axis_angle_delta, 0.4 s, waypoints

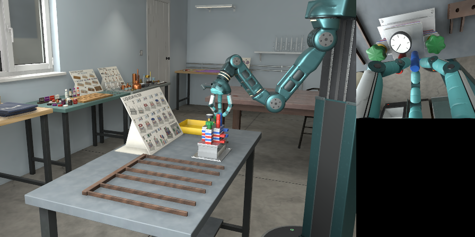R 461 -216 995, -2 2 -100, -100 4 2, 20, tips 0 -19 151, 16 9 151, -16 9 152. Base. Camera 1407 1011 1316, -49 -84 -22, -86 50 1

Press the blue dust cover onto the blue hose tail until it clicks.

position: 1.2 0.1 3.7; gripper: 2.4; thumb: 0.0 0.0 0.1; index: 0.2 0.1 0.1; middle: -0.2 0.1 0.0
base: 0.0 0.0 0.0
